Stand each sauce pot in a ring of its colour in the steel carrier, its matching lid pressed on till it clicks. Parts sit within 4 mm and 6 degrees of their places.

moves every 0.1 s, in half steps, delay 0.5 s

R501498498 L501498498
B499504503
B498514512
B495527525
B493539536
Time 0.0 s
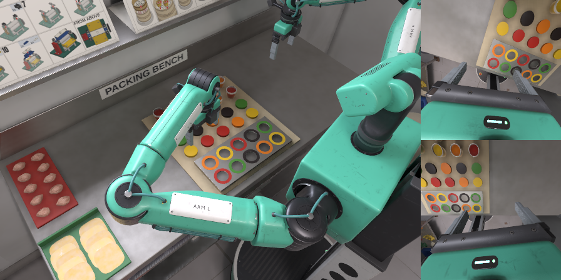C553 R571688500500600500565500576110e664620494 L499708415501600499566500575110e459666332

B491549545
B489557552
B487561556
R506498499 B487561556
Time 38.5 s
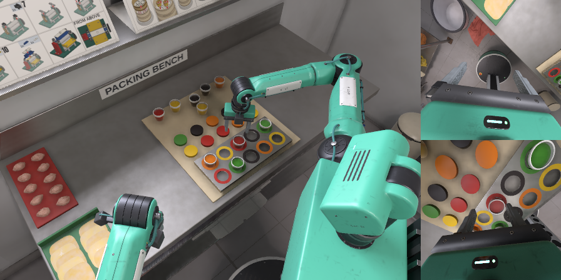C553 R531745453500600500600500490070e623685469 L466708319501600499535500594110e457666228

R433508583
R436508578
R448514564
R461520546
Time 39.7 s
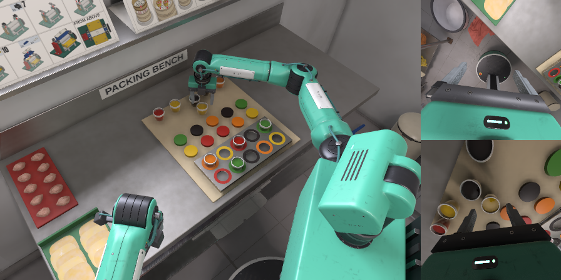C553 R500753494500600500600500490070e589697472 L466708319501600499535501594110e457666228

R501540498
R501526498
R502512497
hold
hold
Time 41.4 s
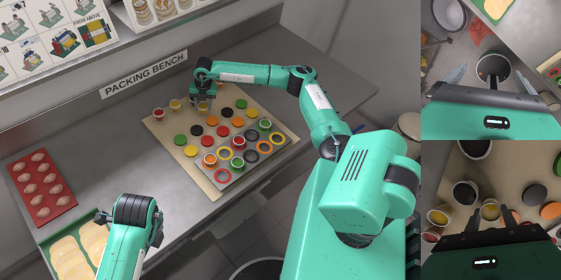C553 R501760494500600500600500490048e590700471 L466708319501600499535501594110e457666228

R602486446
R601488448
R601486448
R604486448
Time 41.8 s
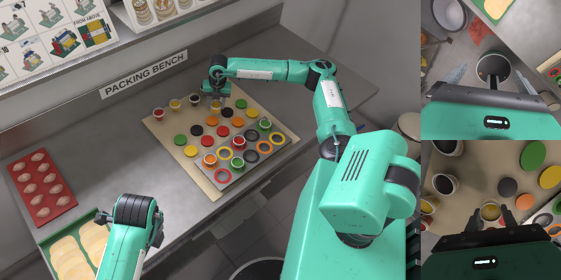C553 R516751486500600501600500490048e605693472 L466708319501600499535500594110e457666228

R604488448e587444456
R604488448e587450448
R601490448
R598498450
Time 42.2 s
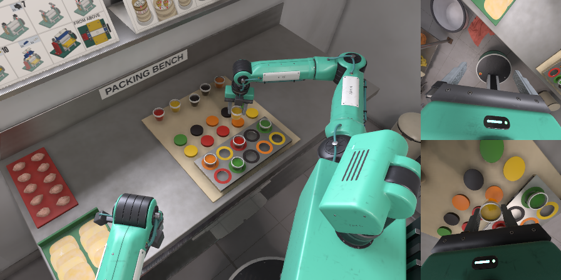C553 R538748475500600501600500490048e627683468 L466708319501600499535500594110e457666228

R591510453
R567524465
R544534476
R520534487
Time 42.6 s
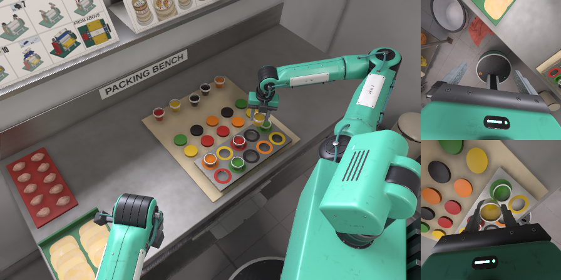C553 R559745464500600501600500490048e647670458 L466708319501600499535500594110e457666228

R508524495500502500500
R501512498
hold
hold
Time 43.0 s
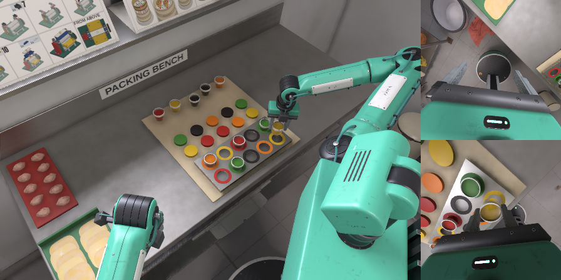C553 R576749456500600500600500490048e660659446 L466708319501600499535500594110e457666228

hold
R499510497
R500522496
R500526496e490514512
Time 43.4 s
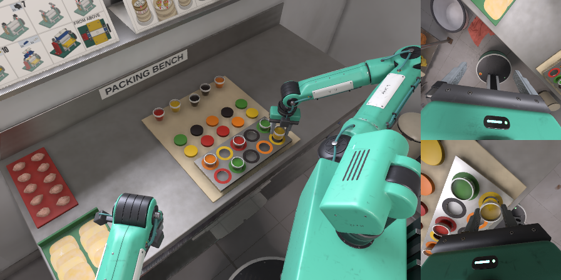C553 R577754455500600500599500490048e660658446 L466708319501600499535501594110e457666228

R502522497500500500514
R501510498
hold
hold
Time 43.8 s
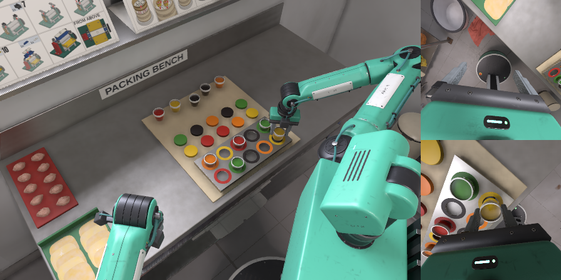C553 R577756455500600500599500490048e660659446 L466708319501600499535500594110e457666228

hold
hold
R498474499
R493448503500500500504
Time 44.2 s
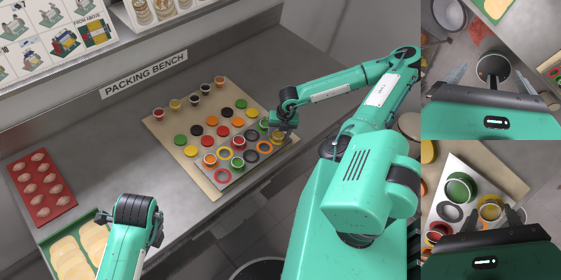C553 R577760455500600500599500490062e658660448 L466708319501600499535501594110e457666228

R477436514
R456442524500500500504
R433466538
R417490549
R413502552
R414502550
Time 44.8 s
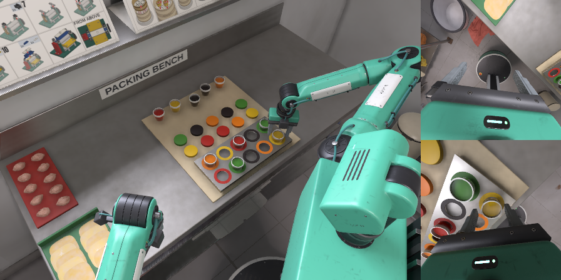C553 R577754455500600500599500490066e660659447 L466708319501600499535501594110e457666228

R414498550
R412498549
R411500550
R411500550
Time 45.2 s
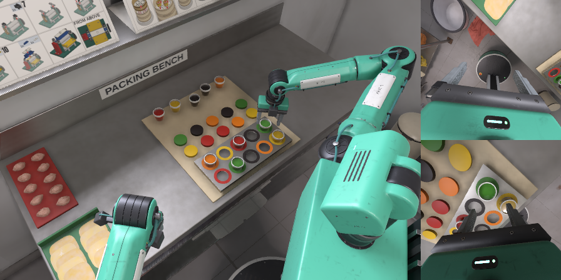C553 R563747463500600500599500490070e651665455 L466708319501600499535500594110e457666228

R411500550
R412500549
R412498549
R413498552503498502500e403532512
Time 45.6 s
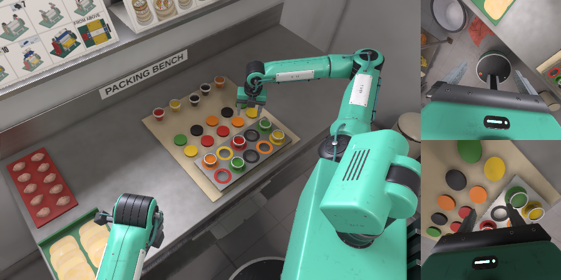C553 R544748475500600499599500489070e635677465 L466708319501600499535501594110e457666228

R413500552e399526507
R411496550
R415498548
R422500545
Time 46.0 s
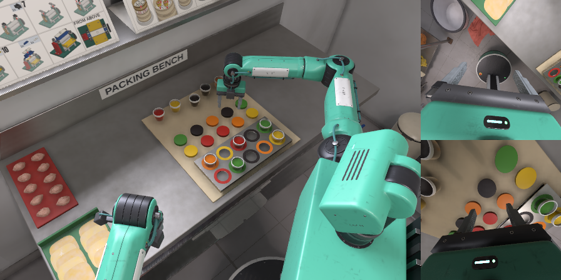C553 R525748486500600499599499489070e616689471 L466708319501600499535501594110e457666228

R436506538
R452512527
R476516516
R494516506
